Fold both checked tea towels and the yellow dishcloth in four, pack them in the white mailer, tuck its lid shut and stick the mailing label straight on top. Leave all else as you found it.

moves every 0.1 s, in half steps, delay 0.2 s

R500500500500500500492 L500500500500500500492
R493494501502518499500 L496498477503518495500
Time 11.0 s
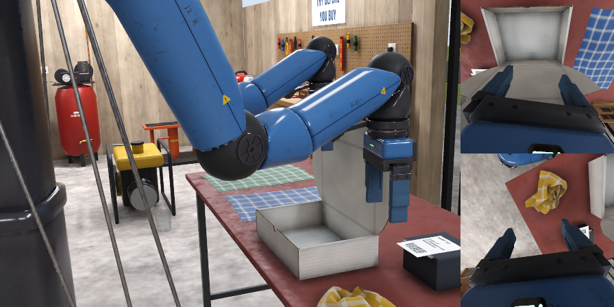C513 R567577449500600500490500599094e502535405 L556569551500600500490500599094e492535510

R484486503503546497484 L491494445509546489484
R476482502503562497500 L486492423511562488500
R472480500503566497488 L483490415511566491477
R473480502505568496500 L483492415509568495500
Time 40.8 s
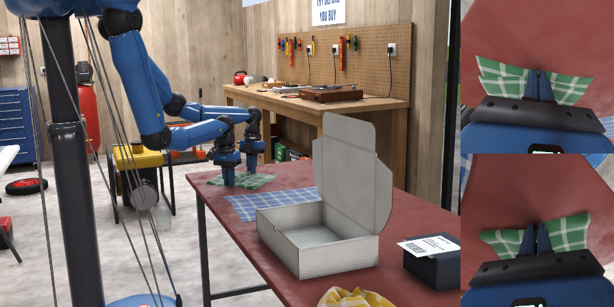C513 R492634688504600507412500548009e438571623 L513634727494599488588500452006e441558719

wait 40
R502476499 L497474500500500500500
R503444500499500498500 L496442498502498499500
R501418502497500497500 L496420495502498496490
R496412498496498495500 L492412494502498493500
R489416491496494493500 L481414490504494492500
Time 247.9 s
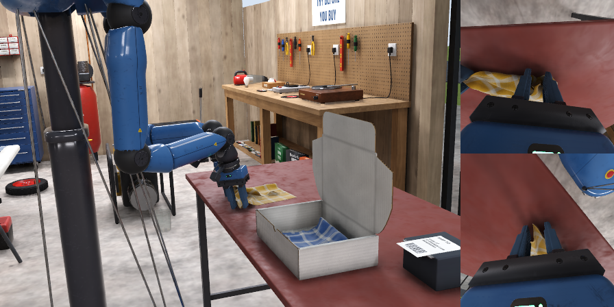C513 R502632620519598505407516534030e432573563 L492632655519598506492496600030e403573672

R500484500 L500486500500502500500
R500460500 L501462502
R506446501500496500500 L505446503500508500500
R511446501497490500500 L511444507501520502500
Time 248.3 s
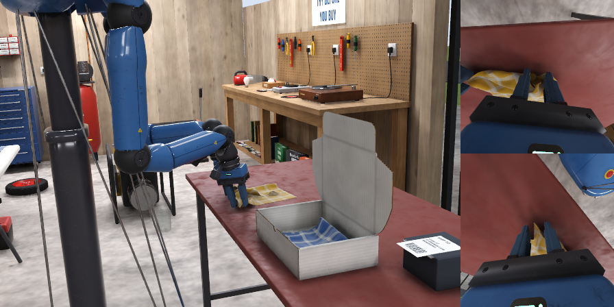C513 R502628620519598506407516534030e432573563 L492628656519598505493496600030e403573672

R520450502496484501503 L516450510505534503504
R529454504496480501500 L524454514507546505500
R534456503494476502506 L530458517508556506506
R537458503494472502500 L532460520511562507500
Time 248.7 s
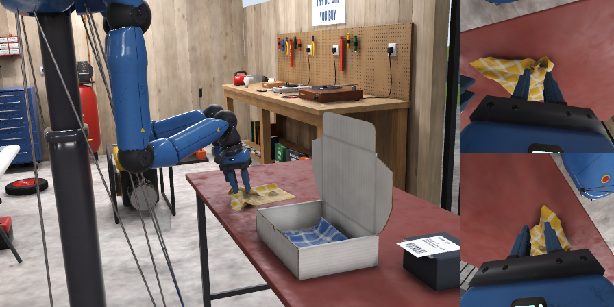C513 R506617621518598506404516523030e436573566 L496617658518598504518493598030e408573671

R538460505494470502500 L532460520511564507503
R539460504494470502500 L532460520509566505500
R538460505494470502504 L535460520509566505500
R537460503494472502500 L534460521511566507500
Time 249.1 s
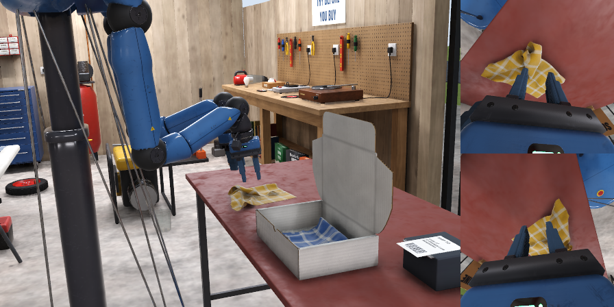C513 R514607621515599505401515501036e444573573 L503608662515599502562488577038e418573670

R539460504494472502500 L534460521511566507505
R539460504494470502500 L534460521509564505500
R528470503496478501500 L526470515507550505500
R514486501497490500500 L511486507503524503500
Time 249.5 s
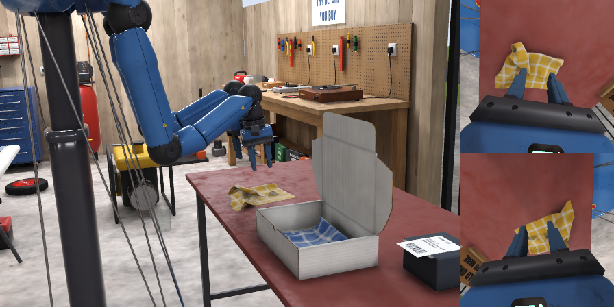C513 R522600622513599504403513481040e452572578 L510600666513599503590487542043e426571670

R503496500500498500503
hold
L500498500
hold
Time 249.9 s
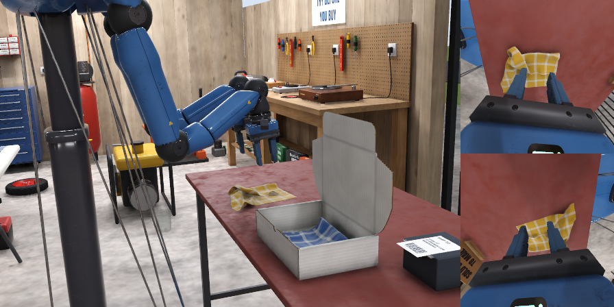C513 R525597622512599504404512473040e456570580 L512597668511599503596488527043e432570670

R500500500 L500500500
hold
hold
hold
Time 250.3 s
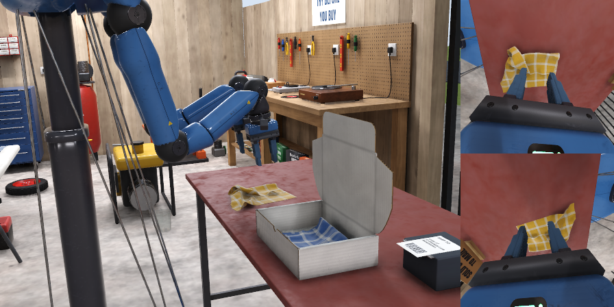C513 R525597622512599504404512473043e456570580 L512597668511599503596488527043e432570670

R492508499501526502500 L509508492500498500500
R486516499504554505500 L517516486501496502500
R484518500507564505500 L520518483500496503500
R484518500508564506500 L521518485
R483520498508562506500 L521518485498498501500
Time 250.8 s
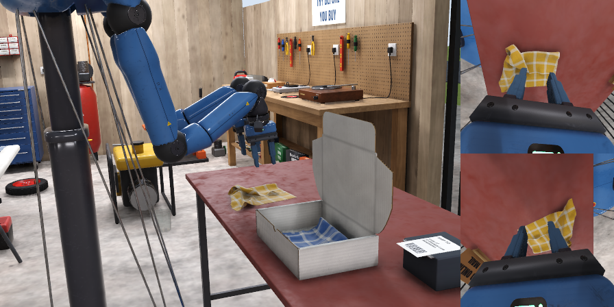C513 R523599622511599503401511493043e455571580 L514599666511599503595489528043e433569669

R482520500505562506500 L520518483500496503500
R482518500505564506500 L520518483500496503500
R484518500507564505500 L520516483498496501500
R484518500507564505500 L520518483498496501500
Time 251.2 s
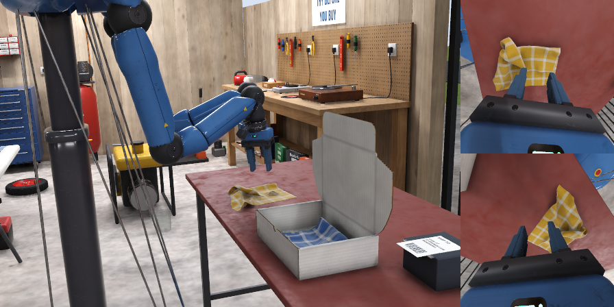C513 R519604622507600503412505546043e452572578 L519604662508600503595491531043e438567668

R483518501508562506500 L520518483498498501497
R483518501508562506500 L520518483498496501500
R483518498505564506500 L520518483
R483518498504564505500 L520516483498496501500
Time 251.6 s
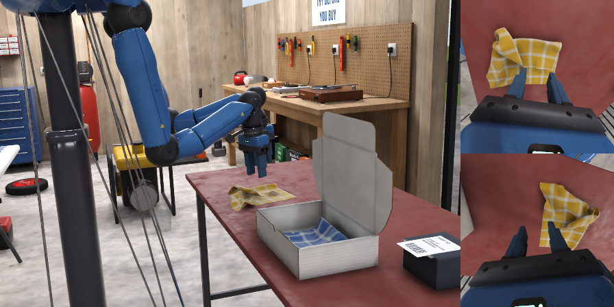C513 R515608622505600506444498583043e449572576 L524608659507600502594493533043e443566667

R484518500504562505503 L520518483500496503500
R484518500503562503500 L520518483
R484518500500564503500 L520518483498498501500
R483518498500564503500 L521516485498496501500
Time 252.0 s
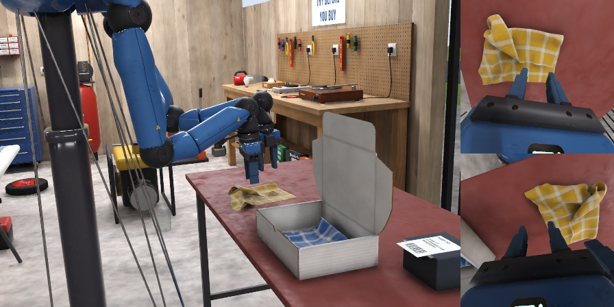C513 R512612622504600506489494599044e445573574 L528612655505600502593495536040e447563665

R483518498500564503500 L521518485498496501500
R483518498500564503500 L520518483498496501500
R485518497501564504500 L518518485500496503500
R483518498499564506500 L520516483500496503500
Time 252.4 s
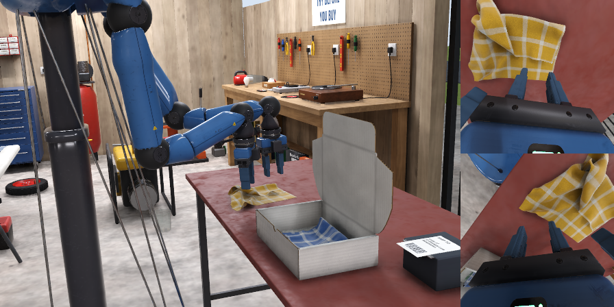C513 R509616622505600504532495595046e443573572 L532616652504600501592496538040e451561664

R483518498498564504500 L520518483
R483518498500564503500 L520518483498496501500
R483520498500562503500 L520518483
R484524500500558503500 L518522485498498501500
